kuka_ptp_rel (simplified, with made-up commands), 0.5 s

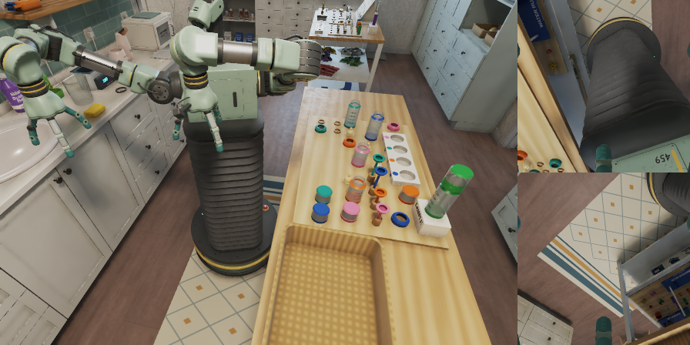R joints 6 118 10 107 -99 119 70, 321 -469 302, 0 0 -100, 0 100 0, 142, tips 0 -82 147, 71 41 147, -71 41 147. L joints 121 6 -83 92 -100 121 -42, 380 -49 327, 0 0 -100, 0 -100 0, 142, tips 0 82 147, 71 -41 147, -71 -41 147. Torso joints 340. Base. Camera 1047 31 780, -73 8 -68, 12 99 0

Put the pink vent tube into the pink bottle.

R: PTP_REL {A1 -0.10, A2 0.04, A3 0.09, A4 0.01, A5 0.04, A6 -0.03, A7 0.06}
L: PTP_REL {A1 -1.68, A2 9.88, A3 -1.74, A4 7.31, A5 -1.07, A6 -0.33, A7 3.21}
L: GRIP(119.9)
L: SET_thumb({thumb_x 0.0, thumb_y -14.4, thumb_z 0.3})
L: SET_index({index_x -14.0, index_y 8.3, index_z 0.4})
L: SET_middle({middle_x 14.0, middle_y 8.3, middle_z 0.4})
SET_base({forward 0.0, left 0.0, turn_left 0.04})
